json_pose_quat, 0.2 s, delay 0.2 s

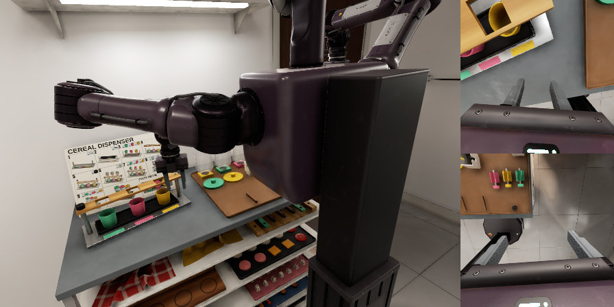R 361 -469 1210, 0 0 -100, 7 -100 0, 110. L 441 255 939, 0 0 -100, -31 -95 0, 46. Base. Camera -353 398 1355, 84 -40 -36, -46 -89 -8
{"right": {"position": [0.361, -0.469, 1.210], "rotation": [0.000, -0.999, -0.034, 0.000], "gripper": 0.110}, "left": {"position": [0.441, 0.255, 0.939], "rotation": [0.002, -0.987, 0.158, 0.000], "gripper": 0.046}, "base": [0.000, 0.000, 0.000]}

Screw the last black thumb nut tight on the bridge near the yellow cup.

{"left": {"position": [0.420, 0.160, 0.926], "rotation": [0.002, -0.994, 0.113, 0.000]}}
